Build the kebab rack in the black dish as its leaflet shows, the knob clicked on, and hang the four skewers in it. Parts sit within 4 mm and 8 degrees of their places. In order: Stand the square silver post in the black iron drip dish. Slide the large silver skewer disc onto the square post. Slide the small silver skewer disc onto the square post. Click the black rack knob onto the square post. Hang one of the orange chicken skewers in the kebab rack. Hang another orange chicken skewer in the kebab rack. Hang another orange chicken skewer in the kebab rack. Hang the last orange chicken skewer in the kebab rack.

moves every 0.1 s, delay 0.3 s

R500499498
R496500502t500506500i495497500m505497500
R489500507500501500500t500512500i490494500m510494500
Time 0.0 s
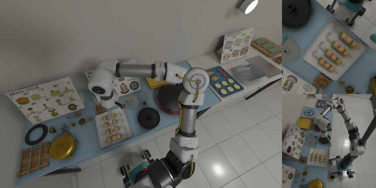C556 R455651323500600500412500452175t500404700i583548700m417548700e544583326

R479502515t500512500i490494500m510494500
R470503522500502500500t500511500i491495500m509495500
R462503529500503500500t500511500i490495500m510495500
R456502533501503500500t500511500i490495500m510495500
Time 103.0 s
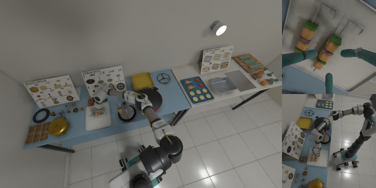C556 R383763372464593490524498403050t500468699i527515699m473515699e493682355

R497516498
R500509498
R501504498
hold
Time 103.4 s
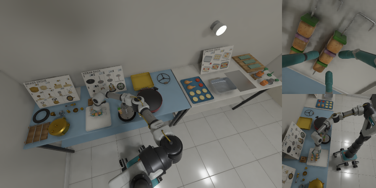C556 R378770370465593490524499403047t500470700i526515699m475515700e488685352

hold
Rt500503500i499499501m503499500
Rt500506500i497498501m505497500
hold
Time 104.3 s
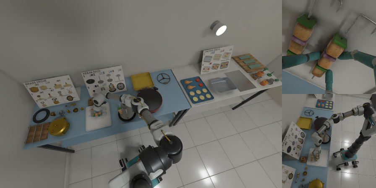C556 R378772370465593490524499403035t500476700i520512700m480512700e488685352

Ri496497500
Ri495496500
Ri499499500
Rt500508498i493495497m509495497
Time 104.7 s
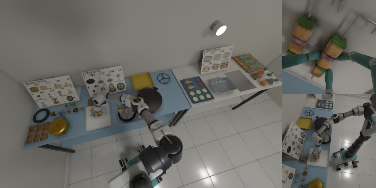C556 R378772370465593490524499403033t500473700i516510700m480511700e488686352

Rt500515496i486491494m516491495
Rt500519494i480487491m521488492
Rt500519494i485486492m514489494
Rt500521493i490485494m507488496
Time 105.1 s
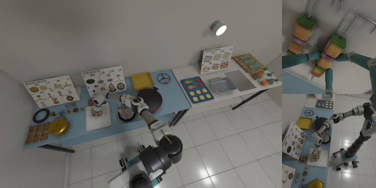C556 R378772370464593490524499403025t500475700i511510699m486510698e488686351

Rt500519495i495484497m503488498
Ri496483497m503487498
R500496499
R500494499i498482496m503487497
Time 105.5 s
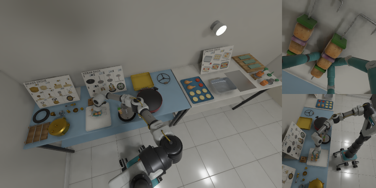C556 R378772370464593490524499403017t500476699i504509696m493509696e488686351

R500491499t500520494m502487497
R500488498
R500485498i499482496m500487498
R500481498
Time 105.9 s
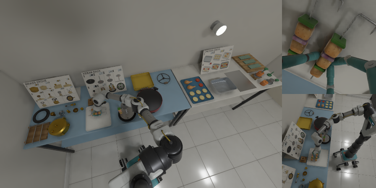C556 R378771370464593490524499403017t500474700i505507697m493507697e488685352

R500478499i500483496m499487498
R499478499
R500482498
R500489498
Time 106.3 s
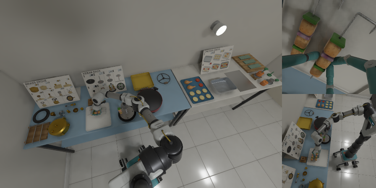C556 R379765370464593491524499403017t500473700i505507697m493506697e489682354

hold
hold
hold
R503497496500503498500
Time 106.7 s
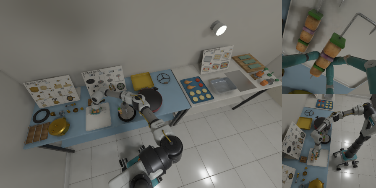C556 R378761370464593490524499403017t500473700i505506697m492506697e490680355

R507495493501506497500
R512492488501511494500
R517490484501515492500
R520488481501518490500
R522486480501520490500
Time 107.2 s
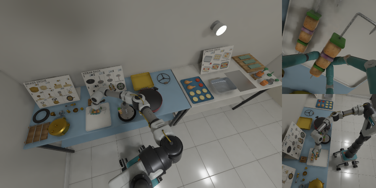C556 R380760369466594492519499402017t500473700i505506697m492506697e491678356

R523486480500521489500t500523493i500484497m498487498
R522486480499521489500
R522487480498521489500
R521486479498520489500
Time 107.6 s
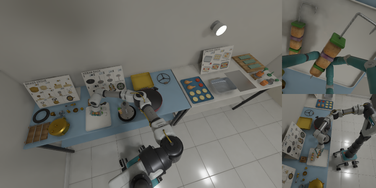C556 R388756364476597500497499400017t500473700i505506697m492506697e493673359

R522486479497520489500
R521486480497521489500
R521487481496521490500
R521487482495521490500
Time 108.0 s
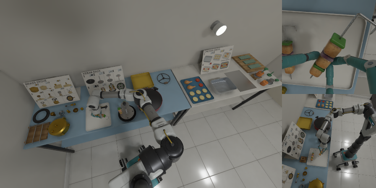C556 R396752357488599502472499404017t500473700i505507697m492506697e493668359

R522487482494521490500
R522487483494521490500
R522487483494521491500
R521488484493520492500
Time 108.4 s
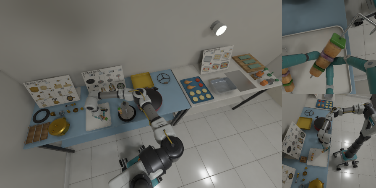C556 R404748350500600498448499415017t500473700i505507697m492506697e493666360

R522488485493520492500
R522489486492521492500
R522489486492521493500
R522490486491521494500
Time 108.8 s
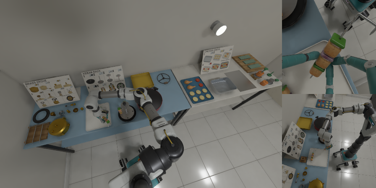C556 R413744344509599489428499431017t500473700i505507697m492506697e495666361

R522490487491521494500
R522490487490521495500
R522490489490521495500
R523491490490521496500
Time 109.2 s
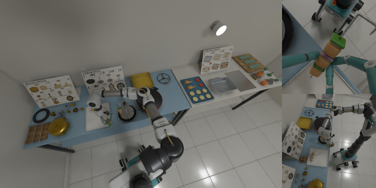C556 R421740339512596476413499451017t500473700i505507697m492506697e502669363

R523492490490520497500
R522492491490520497500
R520492492490518498500e536502505
R518494493491516499500e534473510
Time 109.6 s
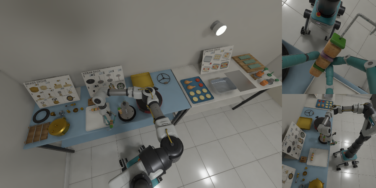C556 R428737334509592462403499476017t500473700i505506697m492506697e513672364

R517495494491516499500e532450512
R519495495491518500500e536442510
R521495496490520500500e541450505
R523495497490521501500e545463501
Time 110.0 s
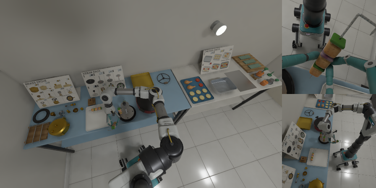C556 R434734330501587451400499497017t500473700i505506697m492506697e524665367

R523496498489522502500e547473498
R523497498489521503500e550483495
R522497499490521503500
R522499500490521504500
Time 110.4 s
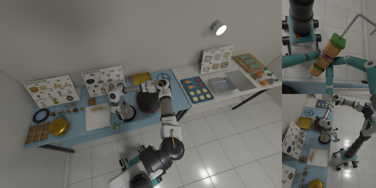C556 R440733329490582443402500518017t500473700i505506697m492506697e534652368

R522499501490521504500
R522501502491521505500e556505483
R522501504491521506500
R521502505491521506500
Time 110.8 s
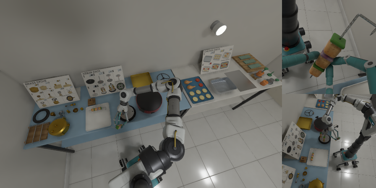C556 R446732328471574439410500543017t500473700i504506697m492506697e552649366

R521504507492521507500
R521504509493521507500
R520506511493521508500
R519507513493521508500
